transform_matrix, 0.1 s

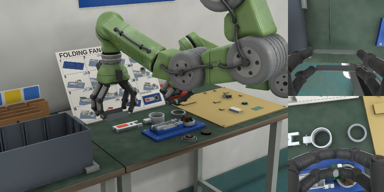R 493 -98 878, 46 -17 -87, -31 -95 2, 0, tips 18 -8 130, 18 5 130, -18 11 130, -18 -12 130. L 471 209 930, 0 0 -100, -21 -98 0, 75, tips 18 43 146, 18 -48 146, -18 -46 146, -18 46 146. Base. Camera -369 913 1327, 68 -67 -31, -71 -70 -3
right matrix: 0.833 -0.315 0.456 0.493 -0.267 -0.949 -0.167 -0.098 0.485 0.017 -0.874 0.878; gripper: 0.000; thumb: 0.018 -0.008 0.130; index: 0.018 0.005 0.130; middle: -0.018 0.011 0.130; ring: -0.018 -0.012 0.130
left matrix: 0.978 -0.208 -0.002 0.471 -0.208 -0.978 -0.003 0.209 -0.002 0.003 -1.000 0.930; gripper: 0.075; thumb: 0.018 0.043 0.146; index: 0.018 -0.048 0.146; middle: -0.018 -0.046 0.146; ring: -0.018 0.046 0.146
base: 0.000 0.000 0.000

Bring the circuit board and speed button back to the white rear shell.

right matrix: 0.835 -0.312 0.454 0.481 -0.268 -0.950 -0.160 -0.058 0.481 0.012 -0.877 0.859; thumb: 0.018 -0.007 0.129; index: 0.018 0.003 0.128; middle: -0.018 0.007 0.128; ring: -0.018 -0.008 0.129
left gripper: 0.061; thumb: 0.018 0.039 0.146; index: 0.018 -0.043 0.146; middle: -0.018 -0.042 0.146; ring: -0.018 0.043 0.146
